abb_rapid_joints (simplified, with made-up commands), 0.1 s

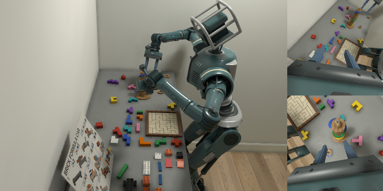R joints 93 87 -87 124 -73 71 -31, 372 -286 180, 17 41 -90, 92 -39 0, 53. L joints 83 77 -60 114 -59 73 -31, 419 235 306, 24 -66 -71, -94 -34 0, 62. Torso joints 345. Base. Camera 425 1712 1135, -1 -87 -50, -100 -1 3
T_ROB_R: MoveAbsJ [92.7,87.0,-87.4,124.2,-73.5,71.4,-31.1], v10, fine, tool0;
T_ROB_R: g_MoveTo 52.6;
T_ROB_L: MoveAbsJ [83.0,77.0,-60.0,113.6,-58.6,73.1,-31.4], v10, fine, tool0;
T_ROB_L: g_MoveTo 61.5;
Set_torso [345.2];
Set_base [0.0,0.0,0.0];

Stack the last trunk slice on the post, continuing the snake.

T_ROB_R: MoveAbsJ [89.1,87.0,-89.4,125.5,-77.5,72.8,-37.2], v300, fine, tool0;
